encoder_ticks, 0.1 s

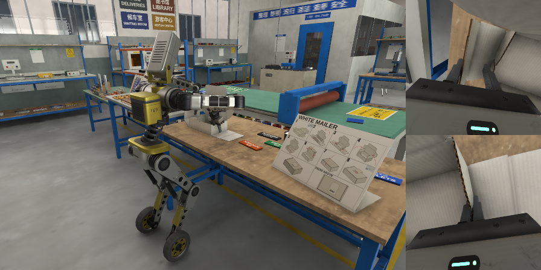R joints 85 36 -106 113 55 -73 90, 450 -115 18, 39 -2 -92, -6 -100 0, 3. L joints 106 32 -114 97 94 -86 59, 461 185 103, 2 24 -97, -4 -97 -24, 46. Torso joints 341. Base. Camera -742 -1173 576, 65 67 -35, 72 -70 -1
3017,2454,847,3339,2673,1214,3070,3,3256,2414,754,3150,3122,1072,2719,46,341,0,0,2048

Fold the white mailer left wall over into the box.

2997,2449,831,3330,2640,1228,3085,0,3293,2423,782,3142,3173,1048,2693,46,341,0,0,2048
